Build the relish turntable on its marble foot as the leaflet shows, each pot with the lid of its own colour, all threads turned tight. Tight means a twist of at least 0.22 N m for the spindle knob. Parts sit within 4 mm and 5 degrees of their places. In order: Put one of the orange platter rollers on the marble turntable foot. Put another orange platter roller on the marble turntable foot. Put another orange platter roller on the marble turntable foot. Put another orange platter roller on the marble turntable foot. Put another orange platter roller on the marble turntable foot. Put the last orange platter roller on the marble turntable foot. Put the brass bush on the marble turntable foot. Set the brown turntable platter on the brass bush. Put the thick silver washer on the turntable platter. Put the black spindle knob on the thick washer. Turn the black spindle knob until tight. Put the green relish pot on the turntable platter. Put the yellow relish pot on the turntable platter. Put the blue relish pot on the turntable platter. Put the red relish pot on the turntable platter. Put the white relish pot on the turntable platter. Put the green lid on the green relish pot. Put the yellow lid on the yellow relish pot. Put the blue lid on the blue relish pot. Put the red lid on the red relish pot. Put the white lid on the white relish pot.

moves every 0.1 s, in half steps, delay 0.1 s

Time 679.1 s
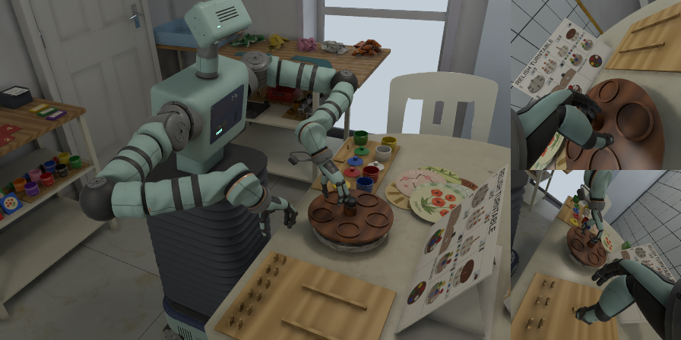C532 R502676457500600500586500550052t513507605i520572605m505572605e411632438 L545697512501600499431501573039t513486605i520435605m505435605e565640595

hold
hold
Lt500497500i500503500m500502500
L499498502500504500500t500494500i500505500m500505500
L499498502500506500500i500505500
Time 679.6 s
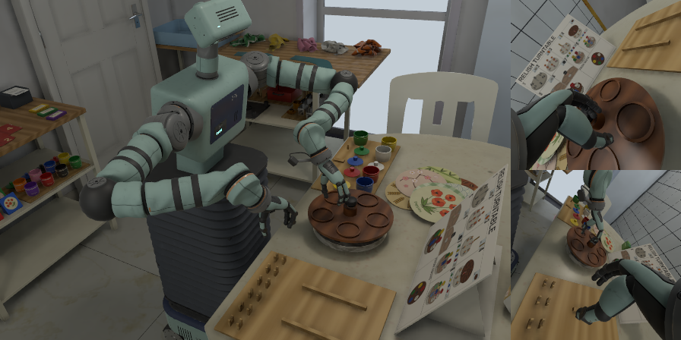C532 R502676458500600500586500550052t513507605i520572605m505572605e411632438 L545697512502600500430501572036t513485605i520437605m506436605e565640594

L500498503500508500500t500495500i500505500m500505500
L499496504500526500500t500495500i500505500m500505500
L498496503500548500500t500495500i500505500m500505500
L498498503500570500500t500495500i500505500m500505500
L499498504502588501500t500495500i500505500m500505500
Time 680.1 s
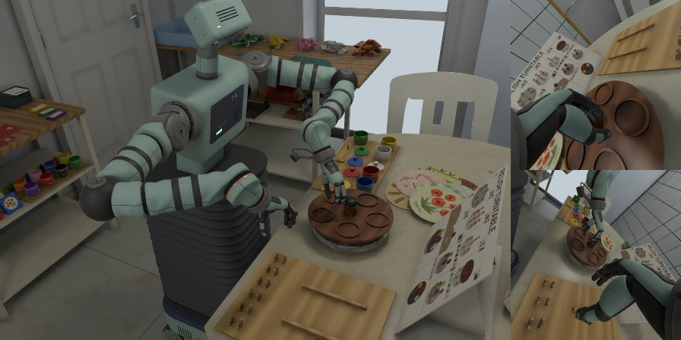C532 R502676458500600500586500550052t513507605i520572605m505572605e411632438 L545697512502600500453501588021t513477605i520444605m506444605e566640599

L499498504500594503500t499495500i500505500m500505500
L500498503499594502500t499494500i500505500m500505500
L502496501499594502500t500494500i500505500m500505500
L502494501499594502500t500494500i500506500m500505500
L499496502499594502500t500494500i500506500m500505500
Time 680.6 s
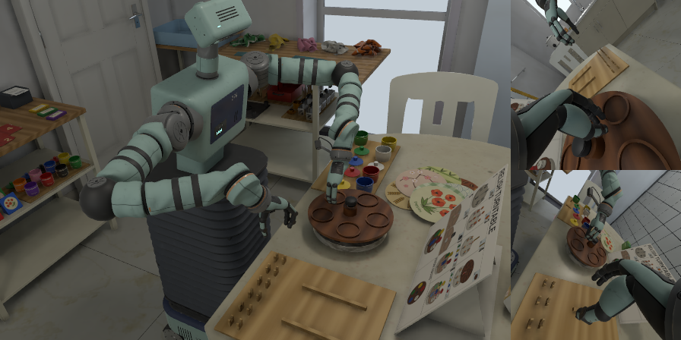C532 R502676458500600500586500550052t513507605i520572605m505572605e411632438 L546697513501600500539500592005t513469605i520452606m506452605e567636604

L498496503499596502500t500495500i500506500m500505500
L498496503499596502500t500496498i499503499m500501499
L498498503500594500500t501486495i498507497m499506497
L498496503500594500500t503476489i496512495m499511494
L499496502501596498500t502484494i498508497m499508497
